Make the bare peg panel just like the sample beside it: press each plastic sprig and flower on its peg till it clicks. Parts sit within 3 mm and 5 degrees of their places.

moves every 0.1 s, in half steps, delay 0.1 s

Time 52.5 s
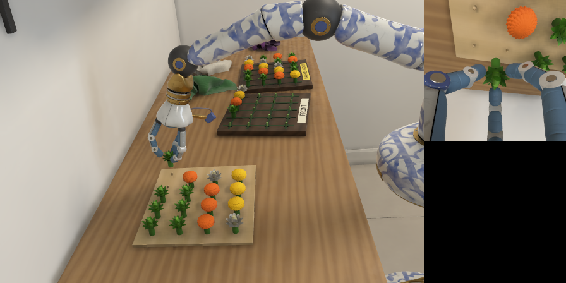C527 R461641520471596498457486411030t500478646i520512646m480511646e555559505

R555482600
R555486600500504498500
R555490600500504500500
R555492600500504500500
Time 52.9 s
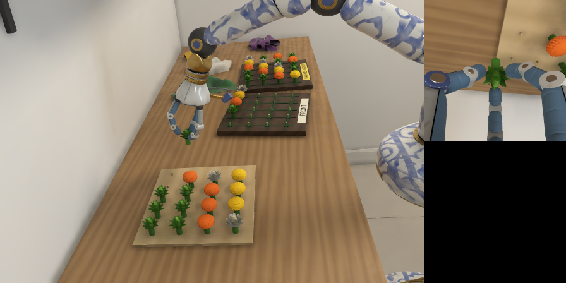C527 R472638541471596499455485412030t500478646i520512646m480511646e562550515

R555496602500506500500e523482540
R555498602
R555498600502504498500
R557500600502504498500
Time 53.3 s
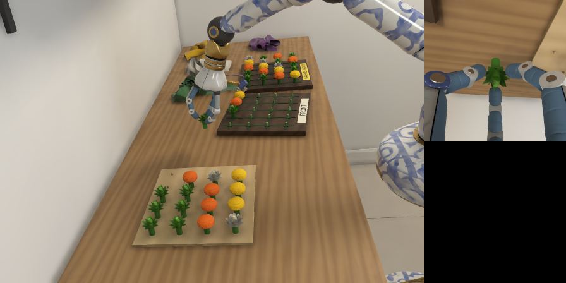C527 R484637562471596500452485413030t500478646i520512646m480511646e568547524

R555506600500504500500
R553510598500504500500
R548520590
R541530573
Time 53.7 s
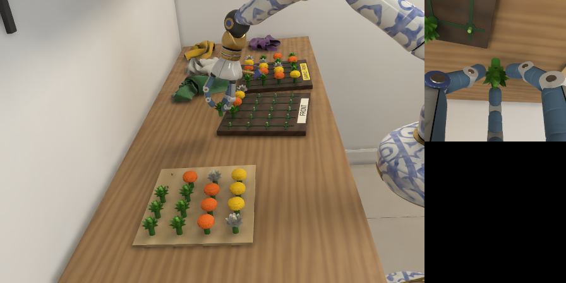C527 R495640583471596501450486415030t500478646i520512646m480511646e572548535

R525534546
R513532521
R504518506
hold
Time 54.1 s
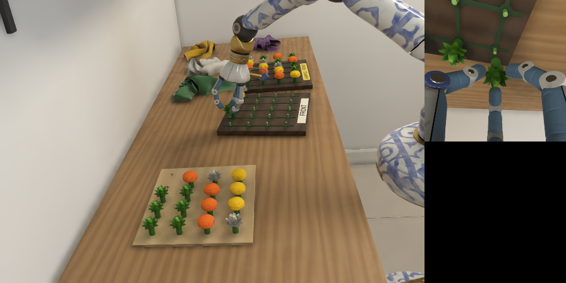C527 R499646589471596501450486415030t500478646i520512646m480511646e572551540

R500500500
hold
R500502500
R500508498
R500516498
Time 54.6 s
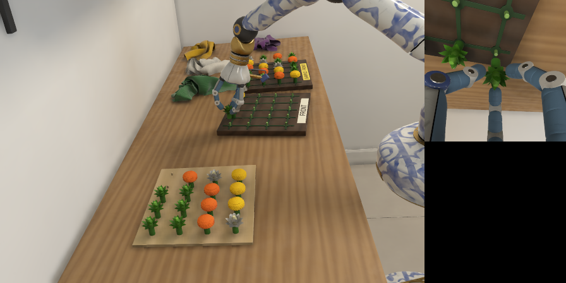C527 R499647589471596501450486415030t500478646i520512646m480511646e572551540

R500518498
R500516500
R500514500
R500518500
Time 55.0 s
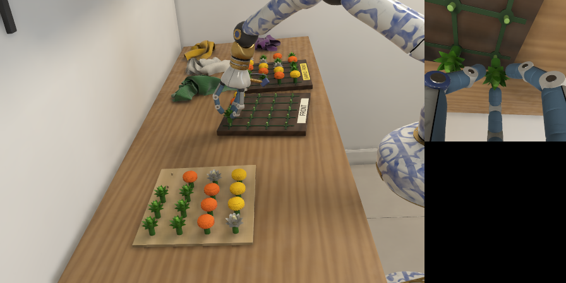C527 R499651589471596501450486415030t500478646i520512646m480511646e571553540

R500526500
R500532500500500502500
R500528498t500513495i484489492m518490491
Rt500515493i481489490m520489489
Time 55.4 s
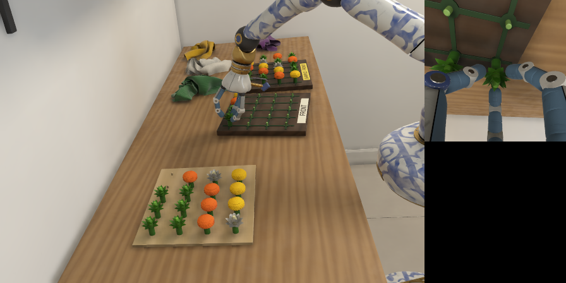C527 R499653589469595502450486415030t500478646i520512645m479512646e571554541

R498508498t500517492i479487489m523487488
R498494498t500518491i478486488m524487487
R498492498
Rm522487488
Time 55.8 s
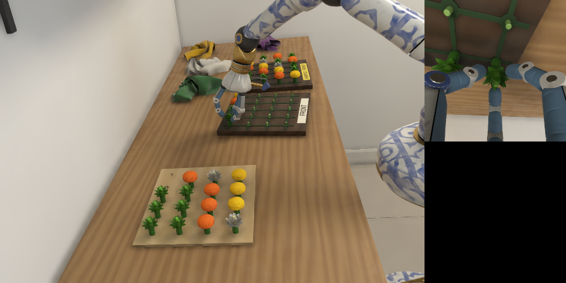C527 R499653589470596501450486415029t500478646i520512645m480511645e572554541

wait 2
Rt500510496i488493495m512494495
Rt500501500i499500500m500501500
Rt500499500i501501500m499501500
Rt500499500i501501500m499501500
R500496500t500499499i501501499m498501499
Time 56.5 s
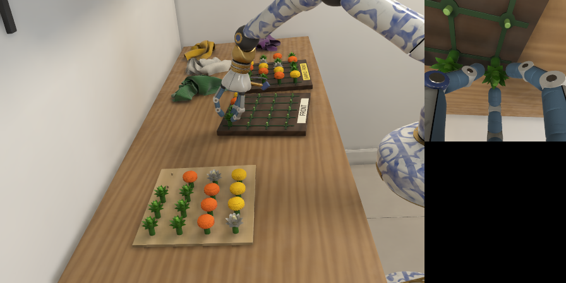C527 R499652589470595501450485415033t500475647i522512646m479511646e572553541

Rt500499499i502501500m497502500
Rt500499499i502501500m498501500
Ri501501500
R500492500t500498500i501501500m499501500
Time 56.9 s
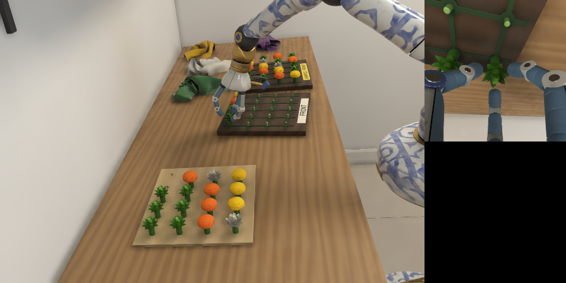C527 R499652589470595501450485415037t500473646i523513646m477513645e572553541

R498478498m498501501
R491466479t500498501i502501501e498484476
R482462451m499501501
R473468424
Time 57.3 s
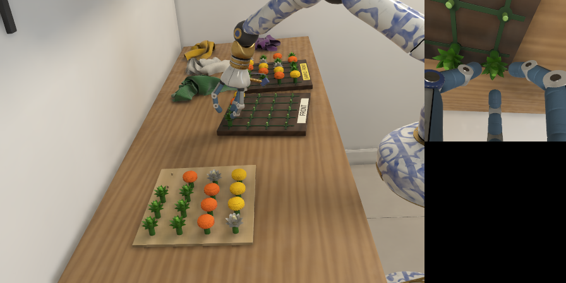C527 R497647586470595501450485415041t500471646i524514646m475514646e572550536

R467480407m499501500
R463490399500498502500
R459494397
R461492397500498504500
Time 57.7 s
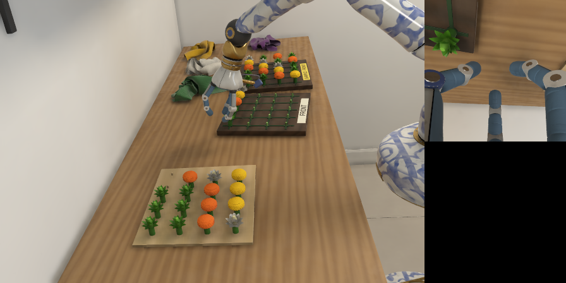C527 R490643566469595501451485414042t500471647i525515647m474514646e570545525

R461494397498498504500
R461496397498496504500
R461498397500496504500
R462498395500496504500e486500443
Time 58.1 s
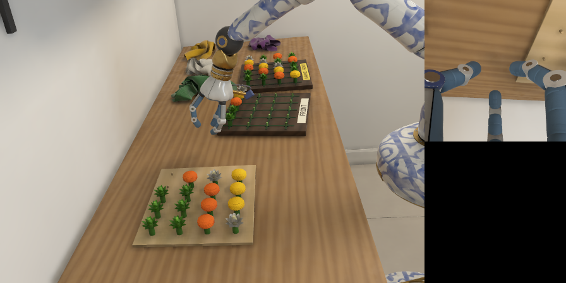C527 R481642542466594500453483413042t500471647i525515647m474515646e568543515

R462498395500498504500
R461500397500498506500
R461500399500496506500
R463500399500496506500
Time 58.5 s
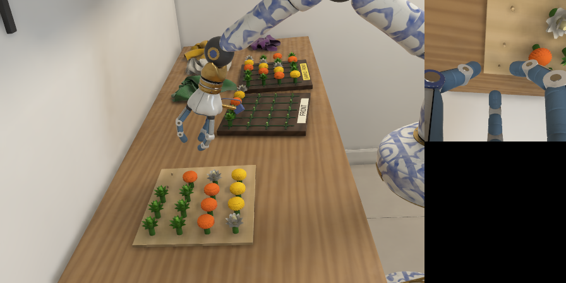C527 R473642523463593500455482413042t500471647i525515647m474515646e565545503

R463504397
R461504397500498504500
R461504397500496506500
R461504397
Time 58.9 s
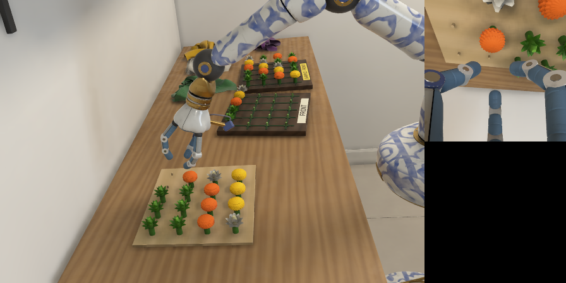C527 R464643498460592499458480411042t500471647i525514647m474515646e562549492

R463506397500498504500
R461508397500498504500e486542443
R461508397500498506500e484548443
R463510403500498504500e486554451
